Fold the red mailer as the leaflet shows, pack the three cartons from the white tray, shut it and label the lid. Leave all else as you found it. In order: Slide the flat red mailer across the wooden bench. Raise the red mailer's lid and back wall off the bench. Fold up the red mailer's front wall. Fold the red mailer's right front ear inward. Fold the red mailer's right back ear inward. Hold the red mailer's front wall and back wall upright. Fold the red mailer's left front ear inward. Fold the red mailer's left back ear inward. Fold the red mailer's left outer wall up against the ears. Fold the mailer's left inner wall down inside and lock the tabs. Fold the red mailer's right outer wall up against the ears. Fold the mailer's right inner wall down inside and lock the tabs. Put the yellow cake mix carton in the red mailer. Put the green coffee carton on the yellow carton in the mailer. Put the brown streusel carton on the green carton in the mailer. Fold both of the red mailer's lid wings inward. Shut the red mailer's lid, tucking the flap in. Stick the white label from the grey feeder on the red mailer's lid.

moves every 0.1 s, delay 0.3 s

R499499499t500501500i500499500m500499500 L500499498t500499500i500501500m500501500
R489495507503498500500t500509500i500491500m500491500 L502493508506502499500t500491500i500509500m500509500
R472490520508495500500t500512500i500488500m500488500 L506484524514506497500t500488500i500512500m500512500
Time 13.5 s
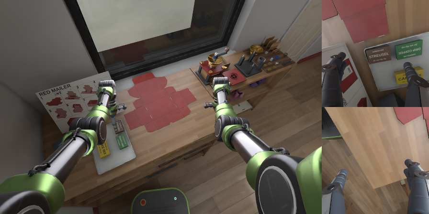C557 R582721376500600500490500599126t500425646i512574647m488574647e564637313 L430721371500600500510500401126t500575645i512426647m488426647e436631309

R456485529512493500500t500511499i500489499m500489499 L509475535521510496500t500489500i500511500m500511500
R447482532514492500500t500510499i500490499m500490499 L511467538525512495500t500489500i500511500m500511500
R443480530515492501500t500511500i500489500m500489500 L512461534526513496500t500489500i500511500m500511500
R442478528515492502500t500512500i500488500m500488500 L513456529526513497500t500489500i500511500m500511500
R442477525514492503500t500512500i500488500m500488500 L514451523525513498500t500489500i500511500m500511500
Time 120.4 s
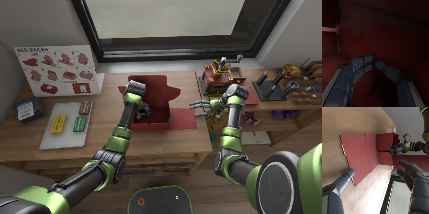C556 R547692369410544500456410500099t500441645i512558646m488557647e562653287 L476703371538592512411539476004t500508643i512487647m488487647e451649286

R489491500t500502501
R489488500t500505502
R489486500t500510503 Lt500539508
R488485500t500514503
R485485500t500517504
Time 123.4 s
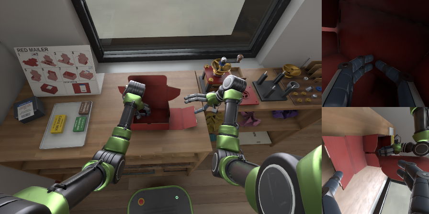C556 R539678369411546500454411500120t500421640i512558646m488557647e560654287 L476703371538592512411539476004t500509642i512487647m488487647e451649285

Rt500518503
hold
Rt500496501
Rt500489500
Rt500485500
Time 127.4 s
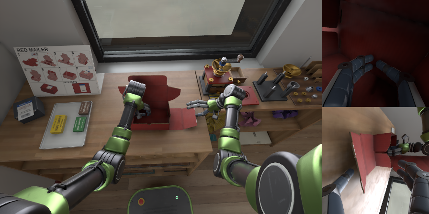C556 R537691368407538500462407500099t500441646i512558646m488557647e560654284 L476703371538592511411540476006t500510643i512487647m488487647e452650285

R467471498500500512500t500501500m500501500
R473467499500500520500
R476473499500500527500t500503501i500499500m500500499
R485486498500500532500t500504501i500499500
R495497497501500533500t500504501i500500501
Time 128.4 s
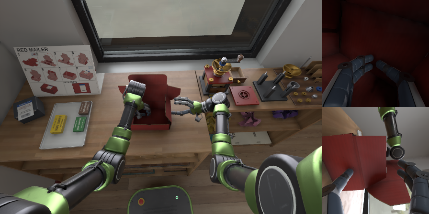C556 R518679366401485499515401498101t500440645i512558647m488558646e558655283 L476703371538592511411540476006t500510643i512487647m488487647e451650285

Ri500499500
Rt500504500i500496500m500496500
R497502499501500498500m500496501
R496504499501500495500t500512501i500491501m500489501
R494506498502500493500t500521500i500483501m500482501
R493506498502500492500t500524499i500481500m500480500
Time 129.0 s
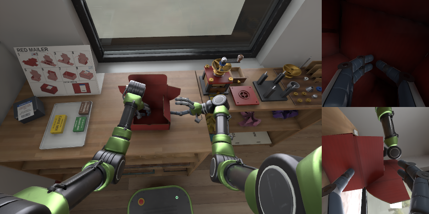C556 R518679366401484500516401498096t500443646i512556646m488557646e558655283 L476703371538592511411540476006t500510643i512487647m488487647e452650285

R492506497501501488500t500526496i500478498m500479498
R491505496501503484500t500494499i500501499m500502499
R490505495501504481500t500485500
R489504494501505479500t500488501i500502500m500503500
R488504494501505476500t500491500i500502500m500502500
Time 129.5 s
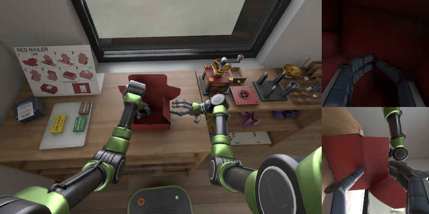C556 R516682365400497501503400496044t500471644i512533646m488532646e556656279 L476703371538592511411540476006t500510643i512487647m488487647e452650285

R487503493502505472500t500498500i500499500m500499500
R485503493502504469500t500505500i500498500m500498500
R485504492502504466500t500515499i500492499m500492499
R486506493503504465500t500525496i500483498m500484498
R488509493503503465500t500530491i500476495m500478495
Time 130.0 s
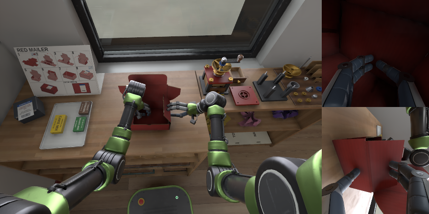C556 R512684363406532508467406495067t500455645i512539646m488539646e553658271 L476703371538592511411540476006t500510643i512487647m488487647e452650285

R489512493501501467500t500521494i500482497m500485497
R489513493500500469500t500509498i500493499m500497500
R490515494499500472500t500499502i500501501m500506503 L498516496
R492518495498499474500t500492504i500507502m500509503
R494522496497499477500t500490504i500509502m500509502
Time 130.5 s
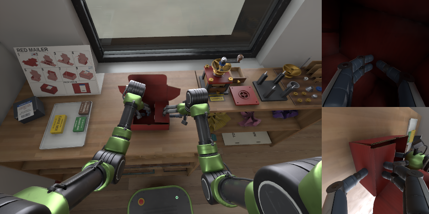C556 R508688360435574514425435495026t500478641i512523644m488519643e548658271 L476703371538592511411539476007t500511643i512487647m488487647e451650285

R497523498496499479500t500500501i500497500m500499500
R499522500495500482500t500505500m500496500
R499520501495501484500
R496518501496501485500t500504499m500497500
R495516501497501486500t500504499i500495500m500495499
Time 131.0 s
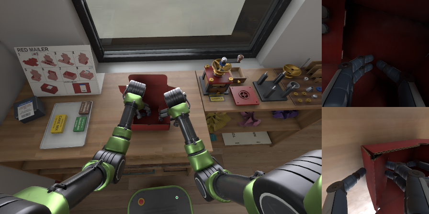C556 R508696358466593511406466495039t500472645i512528646m488527646e543657275 L477703371538592511411540476006t500511643i512487647m488487647e452649285

R497512501497501490500t500505499i500494500m500494499
R500508501497501494500t500506499i500494499
R502505501497501498500t500507498i500494499m500495499
Rt500508498i500494499m500494499
R502502500500501504500t500508498i500493499m500493499
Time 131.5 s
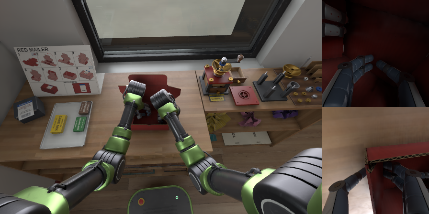C556 R507702358485599506401485498029t500476644i512523646m488522645e539655280 L477703371538592511411540476006t500511643i512487647m488487647e452649285

R503500500502501508500i500492498m500492498
R504499500503501511500t500508498i500491498m500492498
R504499500503501512500t500509498i500490497m500490497
R504499500503501512500i500489497m500489497
R504499500503501511500t500509497i500488496m500487496
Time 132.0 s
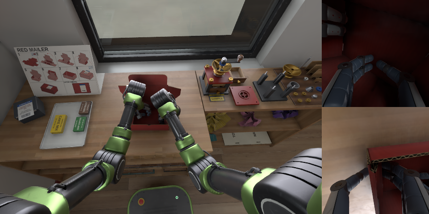C556 R508702358481598506402481500024t500480643i512521646m488521646e541656278 L477703371538592511411540476006t500511643i512487647m488487647e452649285

R503499500t500510497i500487496m500487496
R503499500t500510497i500486496m500486496
R501500501500500499500t500510497i500486495m500485495
R500502501498500495500t500511497i500485495m500485495
R499504501497499492500t500512496i500485494m500485494
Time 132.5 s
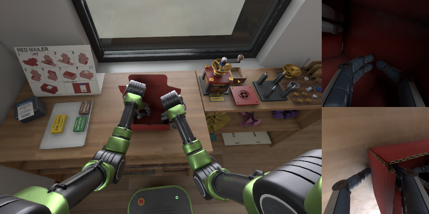C556 R509702358467594510406467500018t500484643i512519646m488519646e544657274 L477703371538592511411540476006t500511643i512487647m488487647e452649285

R498506501497499491500t500512495i500485494m500485494
R498507501497499491500t500513495m500485495
R498508500498499491500t500513495i500488495
R497507500498499494500
Rt500513495i500489496m500488495
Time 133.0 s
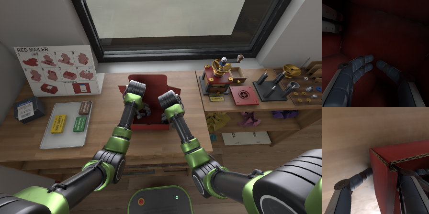C556 R510704358477597507403477500005t500489641i512511644m488511644e542656277 L476703371538592511411540476007t500511643i512487647m488487647e452649285

R498506500499500499500
Rt500514494i500488495
Rt500515494i500487495m500487495
Rt500516493m500486494
hold
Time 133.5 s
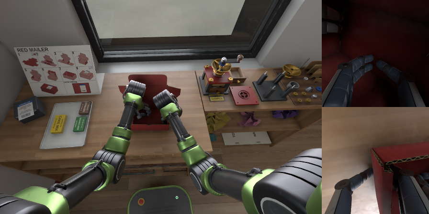C556 R510704358483598506401483500003t500490641i512510644m488510644e540656279 L476703371538592511411540476006t500511643i512487647m488487647e452649285

R498506500499500501500t500514495i500488495m500487495
R499504500500500505500t500510497i500490496m500490496
R501502500502501510500t500508498i500492497m500492497
R502501500503501513500t500506499i500494498m500493498
R503500500504501514500t500505499i500494498m500494498
R502500500504501515500t500504499i500494498
R502501501504501514500t500503499 L498514496
R500501501501501506500i500494497 L498505496
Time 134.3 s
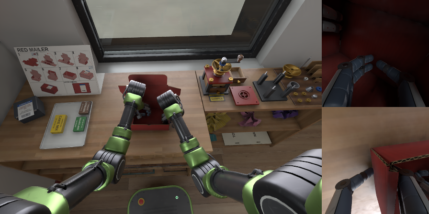C556 R510703358470595509405470500005t500490642i512511645m488512645e544657275 L477703371538592511411540476006t500511643i512487647m488487647e452649285

R500501501499500499500t500503500 L497495496
R500501501499499497500t500503500i500495498m500493497 L497486496
Rm500494497 L500481497500501499500t500532504i500497500m500498500
L515474500502506490500t500522501
Rt500502500 L532466504504511479500t500511499i500496500m500496500
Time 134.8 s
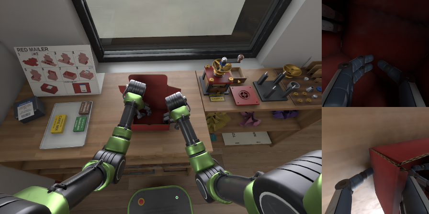C556 R511703358464593511407464500006t500489643i512511645m488512645e545658272 L477700370538592511411539476017t500521647i512487647m488487647e452650284

Rt500503500i500493498m500491497 L543460505505512473500t500489499
L547459505506509471500t500476498
L548462504506500472500t500475497
L547466502505492475500t500483497
L546479501503491482500
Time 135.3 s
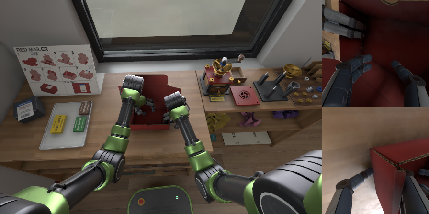C557 R511703357465593511407464500006t500489643i512511645m488512646e546658272 L488687370559580509421560487039t500540649i512483647m488483647e452649285

L543491500
L534502500
L525507499
L513506499
L506503499
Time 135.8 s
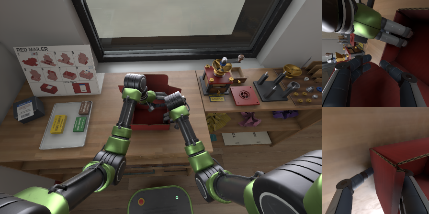C556 R511703358464593511407464500006t500489644i512511645m488512646e546658272 L509677372578560518441580486019t500519646i512483647m488483647e455649283

L501501499
hold
hold
hold
L499504499
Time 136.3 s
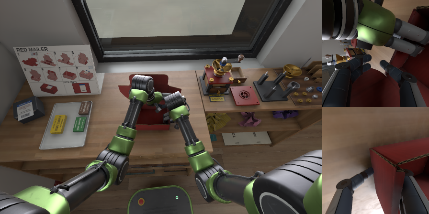C557 R511703357464593511407464500005t500489644i512511645m488512646e546658272 L513679372578560518442580486018t500518646i512483647m488483647e456649283

L498507499
Rm500490495 L498509499
L498508500
L498509500t500502500
L498509500
L499510500500499500500t500507502
